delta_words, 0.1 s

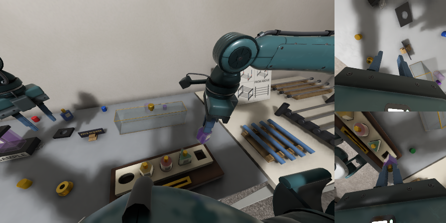R 125 264 233, 0 100 0, 16 0 99, 14. L -434 285 269, 1 100 0, 48 -1 88, 41. Base. Camera 460, 0 66 75, 100 0 0

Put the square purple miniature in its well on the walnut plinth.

R left 2 down 21 near 18 cw 10 close 14 L left 3 away 1 tipaway 0
